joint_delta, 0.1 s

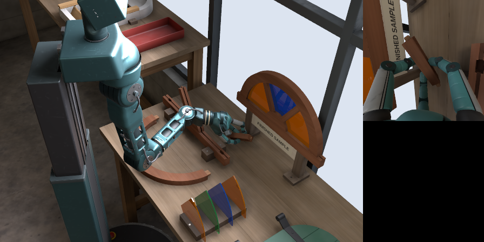R joints -44 1 100 -76 -54 -96, 512 197 106, 72 1 -69, -68 23 -70, 32, tips 0 -26 153, 18 11 155, -22 13 153. Torso joints 691. Base. Camera 165 -1033 1329, 7 74 -67, 100 -10 -1

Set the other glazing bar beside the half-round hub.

R459466502379526602485t500502500i490494496m504498499 B500500500
